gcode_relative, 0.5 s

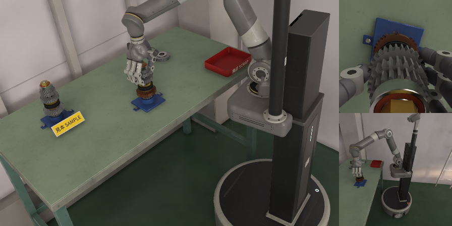R 550 221 148, 0 2 -100, 1 100 2, 73, tips 0 -47 175, 30 40 178, 0 49 178, -30 38 178. Base. Camera -527 1307 1094, 52 -59 -61, -80 -59 -11

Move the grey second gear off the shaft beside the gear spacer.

G91 G1 X23.8 Y5.8 Z96.6 A0.0 B0.0 C-1.9 S58.1
M100 (middle) 0.0 1.7 0.3
